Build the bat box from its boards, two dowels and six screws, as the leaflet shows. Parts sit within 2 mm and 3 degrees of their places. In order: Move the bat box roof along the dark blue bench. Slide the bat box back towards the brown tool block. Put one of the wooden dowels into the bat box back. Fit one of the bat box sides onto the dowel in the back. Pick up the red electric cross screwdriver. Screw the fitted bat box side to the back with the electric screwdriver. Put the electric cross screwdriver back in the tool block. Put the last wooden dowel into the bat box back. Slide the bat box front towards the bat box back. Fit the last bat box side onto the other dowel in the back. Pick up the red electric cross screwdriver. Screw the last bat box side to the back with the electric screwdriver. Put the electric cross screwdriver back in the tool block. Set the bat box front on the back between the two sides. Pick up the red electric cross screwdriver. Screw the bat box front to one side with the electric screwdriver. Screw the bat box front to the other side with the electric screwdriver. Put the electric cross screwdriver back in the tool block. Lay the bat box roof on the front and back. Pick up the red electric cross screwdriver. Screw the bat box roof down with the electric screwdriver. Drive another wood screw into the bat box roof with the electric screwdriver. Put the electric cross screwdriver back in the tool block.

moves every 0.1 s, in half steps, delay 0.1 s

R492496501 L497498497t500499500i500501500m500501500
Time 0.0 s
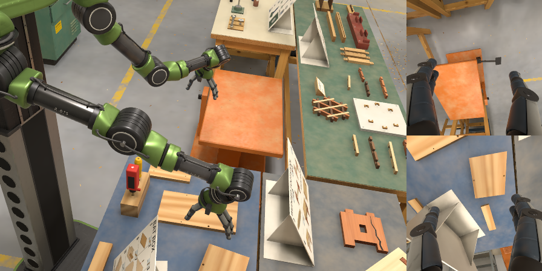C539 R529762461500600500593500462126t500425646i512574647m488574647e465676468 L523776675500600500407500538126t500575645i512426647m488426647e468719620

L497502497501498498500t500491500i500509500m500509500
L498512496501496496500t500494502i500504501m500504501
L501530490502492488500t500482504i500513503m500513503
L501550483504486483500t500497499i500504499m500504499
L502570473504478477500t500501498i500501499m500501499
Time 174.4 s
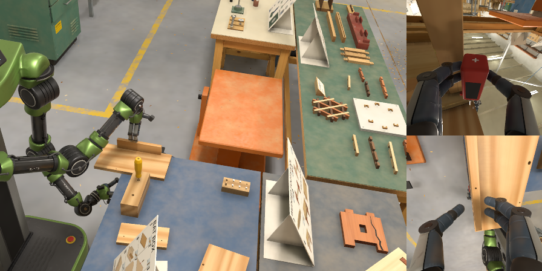C539 R450804615498599488486488402035t500473646i512526647m488526647e395788550 L437883610593470520479500598035t500526644i512474646m488474646e339835609

R498496499
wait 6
R497500497
hold
hold
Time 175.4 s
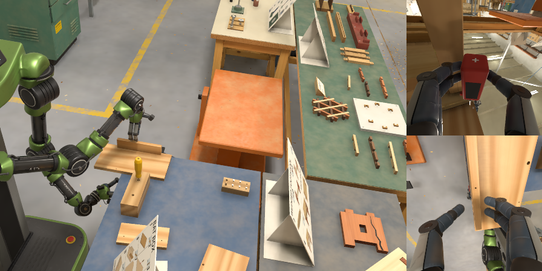C539 R450804615498599488486488402035t500473646i512526647m488526647e395788550 L437883610593470520479500598035t500526644i512474646m488474646e339835609

hold
R500488500501500498500 L495494509497496500500
R503474500504498495500 L489488519496492499500
R506444500505496491500 L477478543491484498500
R508418499509494487500 L465468562488476495500
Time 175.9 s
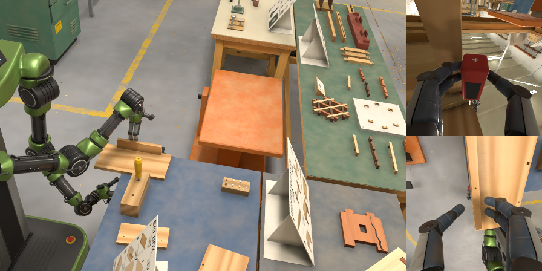C539 R450802615499599489486489402035t500473646i512526647m488526647e396787550 L436883612593470523477501597035t500526644i512474646m488474646e337835610

R514388499511494483500 L449452582485468493500
R517370499512492479500 L435440592483464489500
R520358498514492478500 L424426590485464484500
R518354500514490478500 L417416582487466481500
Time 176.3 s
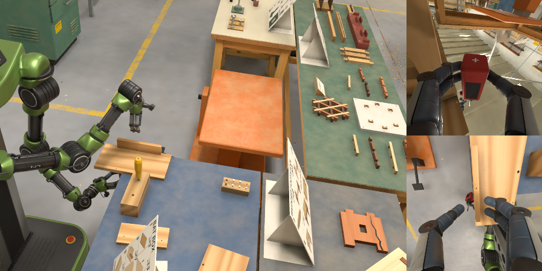C539 R453785615509599496489497401035t500473646i512526647m488526647e398780552 L428875625586469540461510592035t500526644i512474646m488474646e327832612

R520352501514490478500 L415406569490472478500
R520352501514490478500 L415398557492476475500
R521354500514490478500 L418388544496482471500
R520354498514490478500 L423380535499486467500
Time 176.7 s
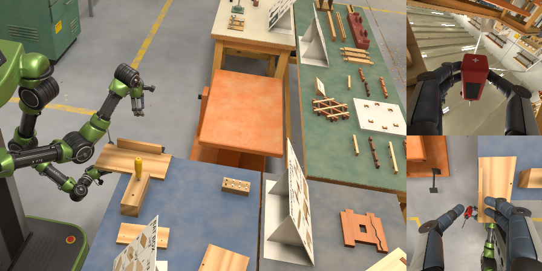C539 R457761616521598504495505400035t500473646i512526647m488526647e402768555 L414860637575463555449521584035t500526644i512474646m488474646e314826614

R520354498514490478500 L428372523503492466500
R520354498515490476500 L436368514504496464500
R520354498515490476500 L442364503508500462500
R520356498517492477500 L449362496508502460500t500468487i500529489m500529489
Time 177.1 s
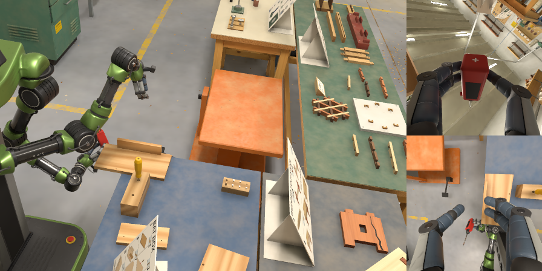C539 R461738616533594513502513401035t500473646i512526647m488526647e405755555 L403840641564449558450530581035t500526644i512474646m488474646e303820616

R518364500514492480500 L455360488509506458500
R516380500513492482500 L461360480511510457500
R511410499509494487500 L469362474510514454500
R507438498506496490500 L476366469510518454500
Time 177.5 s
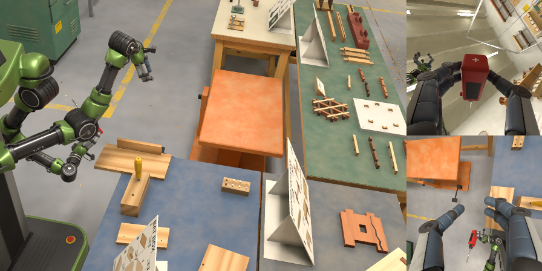C539 R465716617542588522508520402035t500473646i512526647m488526647e407741555 L396817639552433553461536584035t500526644i512474646m488474646e297815620

R503466497 L482372466509520452500
L487378463508522454500
L495386459505522454500
R497496497501500498500 L502394457503524456500
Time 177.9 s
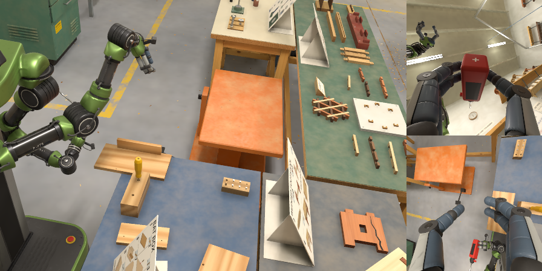C539 R466711617544586524510522403035t500473646i512526647m488526647e407738554 L393797634538419545481540589035t500526644i512474646m488474646e297814623

L509404455501526456500
R497498497 L515410455498528456500
L520420454494528458500
L529426454491530461500
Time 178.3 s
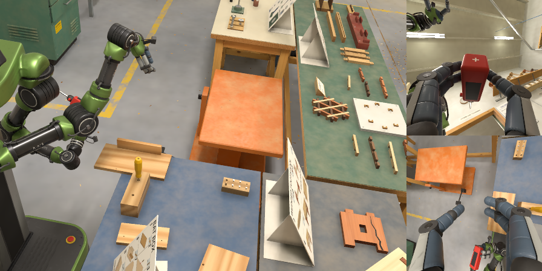C539 R466710617545586524510522403035t500473646i512526647m488526647e407738554 L394781627523412541504543590035t500526644i512474646m488474646e305819625

L539434451487530463500
L548438449486532464500
L558444447483532467500
L565450445479534472500
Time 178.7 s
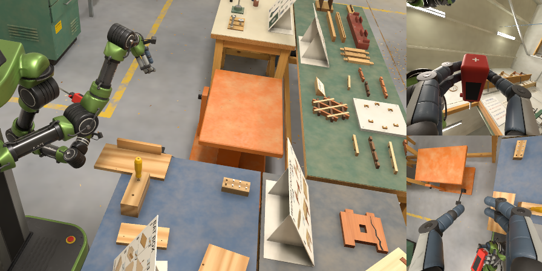C539 R466711617545586524510522403035t500473646i512526647m488526647e407738554 L401771619511411545529546584035t500526644i512474646m488474646e319827622

L573454441477536475500
L579458438474536478500
L587460432474538481500
L589460429472538484500
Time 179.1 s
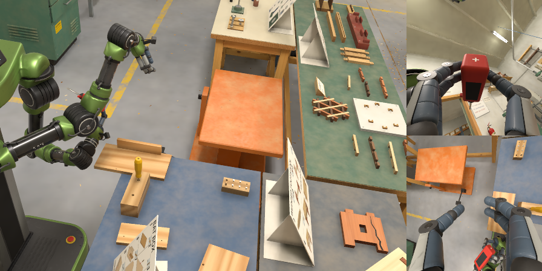C539 R466711617545586524510522403035t500473646i512526647m488526647e407738555 L413764611507417555551550570035t500526644i512474646m488474646e338835613

L594460423471540488500
L597460420471540491500
L599460414471540494500
L600460409471540494500
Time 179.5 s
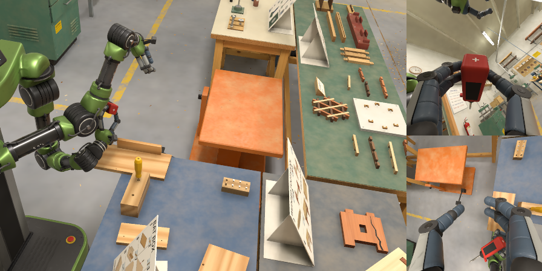C539 R466711617545586524510522403035t500473646i512526647m488526647e407738555 L429758599514426566568556548035t500526644i512474646m488474646e357837598

L598460403471542497500
L597460398472542500500
L593460393473542504500
L590458390474542506500
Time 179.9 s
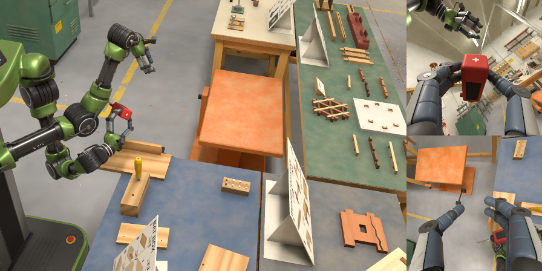C539 R466711617545586524510522403035t500473646i512526647m488526647e407738555 L446752584527438573577559522035t500526644i512474646m488474646e372833582

L587460388475542508500
L584460382475544508500
L578462380475542511500
L572464375477542512500
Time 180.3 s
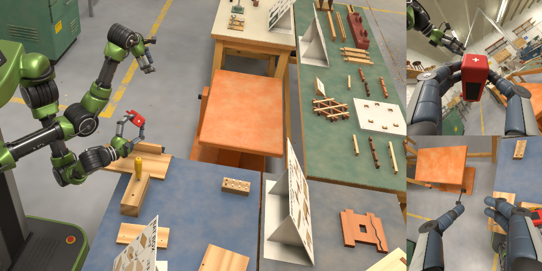C539 R466711617545586524510522403035t500473646i512526647m488526647e407738555 L461747566546450573578563494035t500527644i512474646m488474646e383826567

L566466370479542516500
L560470367480542517500
L554474365480542520500
L548478363482542521500
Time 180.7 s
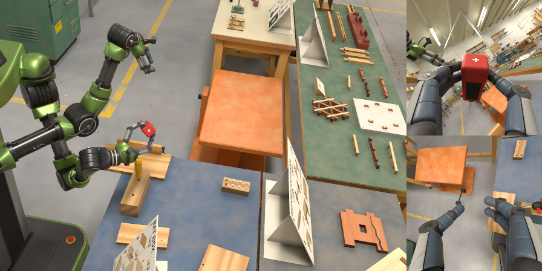C539 R466711617545586524510522403035t500473646i512526647m488526647e407738555 L472742546565464567568566469035t500527645i512474646m488474646e390816554

L540484361484542525500
L531490358487542528500
L522496356488542529500
L514502357490542531500
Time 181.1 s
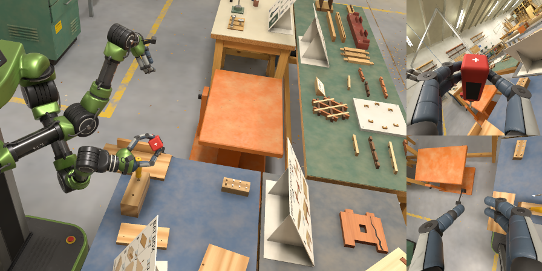C539 R466710617545586524510522403035t500473646i512526647m488526647e407738555 L480740523583480553550570449035t500527645i512474646m488474646e394806544

L504508359493540533500
L496516363496540536500
L486524368499538538500
L477530373500536540500
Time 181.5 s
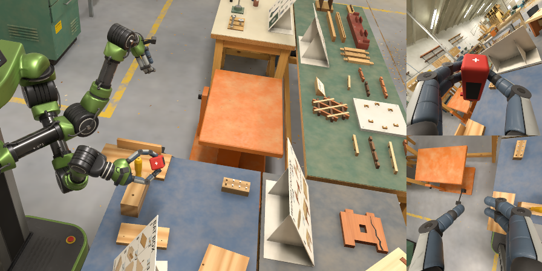C539 R466710617545586524510522403035t500473646i512526647m488526647e407738555 L481741500594498534525573437035t500527645i512474646m488474646e395797535

L466536379502534541500
L459540387505534541500
L456542400506530539500
L457540414507526535500
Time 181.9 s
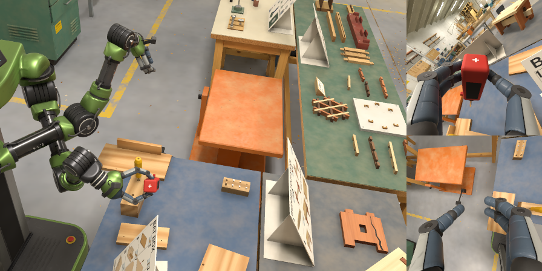C539 R466710617545586524510522403035t500473646i512526647m488526647e407738555 L477748480597519516496576435035t500527645i512474646m488475646e395789529

L465532439506520526500
L472522458504514517500
L484512479502508510500
hold
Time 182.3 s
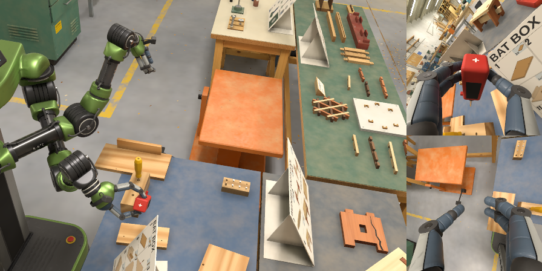C539 R466710617545586524510522403035t500473646i512526647m488526647e407738555 L472753470594532507478576439035t500527645i512474646m488475646e394786527

hold
Li500529488m500528489
hold
hold
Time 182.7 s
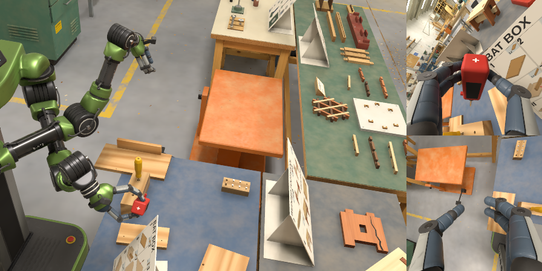C539 R466710617545586524510522403035t500473646i512526647m488526647e407738555 L471754469594534506476576439035t500527645i512474646m488475646e394786527

hold
hold
hold
R497500503 L496496502
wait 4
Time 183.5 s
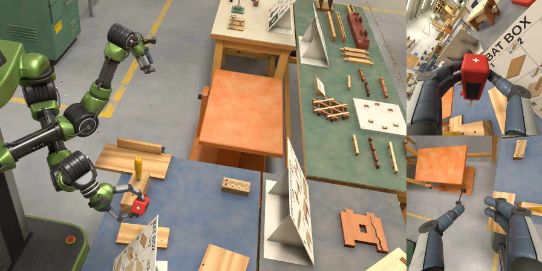C539 R466711617545586524510522403035t500473646i512526647m488526647e407738555 L471754469594534506476576439035t500527645i512474646m488475646e394786527

B501502502
B503509508
B507520517
B511532527
L502496513500500500500 B514542536
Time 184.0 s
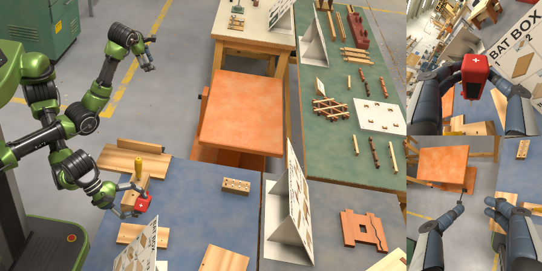C539 R465710625544586526513523404035t500473646i512526647m488526647e410738565 L475754477594534509479576439035t500527645i512474646m488475646e399786537

B516551543
B518558549
B520563553
B521566556
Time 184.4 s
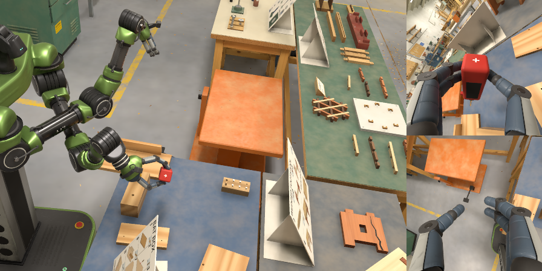C539 R465711664540586531525522406035t500473646i512526647m488526647e417738598 L494754519592534521486576436035t500527645i512474646m488475646e410786568

B521567558
B520567557
B519564555
B518559551
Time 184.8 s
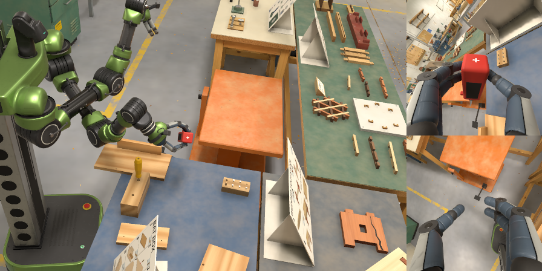C539 R456711711534586537540522411035t500473646i512526647m488526647e420738638 L508754573587534535497576435035t500527645i512474646m488475646e417785608

B517552546
B515545538
R499496492 B512535530
B508525521
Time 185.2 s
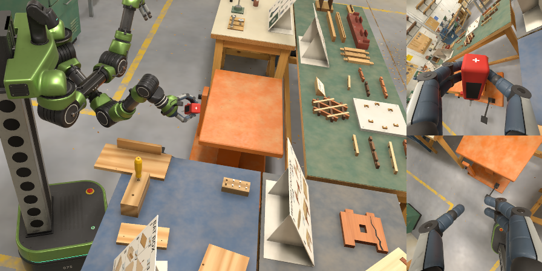C539 R444711746530586541551522417035t500473646i512526647m488526647e418738666 L513754615582534546505576435035t500527645i512474646m488475646e419786636

B505513512
hold
hold
hold
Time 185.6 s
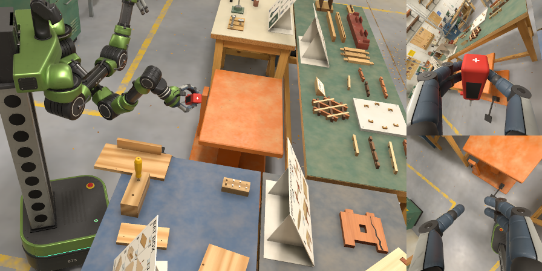C539 R441711754529586542553522418035t500473646i512526647m488526647e417738671 L513754625581534548507576435035t500527645i512474646m488475646e419785641

hold
hold
hold
hold
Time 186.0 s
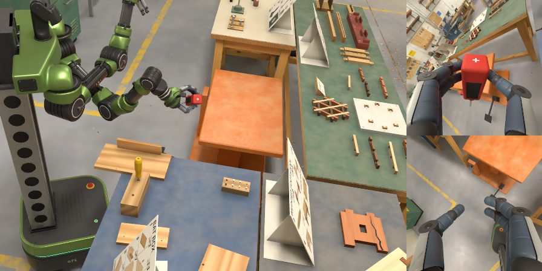C539 R441711754528586542553522418035t500473646i512526647m488526647e417738671 L514754625581534548507576435035t500527645i512474646m488475646e419785641

hold
R508486494500502500500 L498498490499502502500
R520474488502504501500 L499500483497506503500
R538452480503508500500 L500504466495514506500
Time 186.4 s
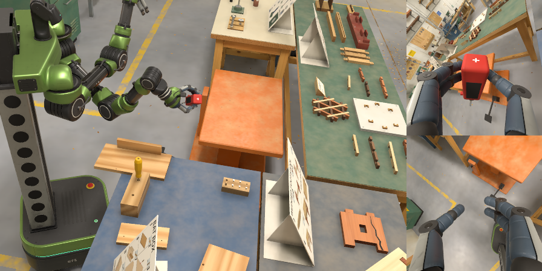C539 R442710753529586542553522418035t500473646i512526647m488526647e418737671 L514754624581534548506576435035t500527645i512474646m488475646e419785641

R550440472504510501500 L500508448489524509500
R550440472 L498512428487532512500
R542450475503508500500 L494514414483536514500
R523468485 L491514403481540516500
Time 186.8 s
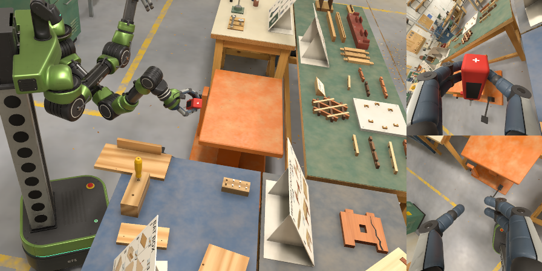C539 R450701749530586542549524416035t500473646i512526647m488526647e422729668 L514756615584541535494572431035t500527645i512474646m488475646e420784640

R509484492 L484512398480542517500
L480510394480542517500
R498498499500500500500 L476510393480542517500
L471510392479542516500
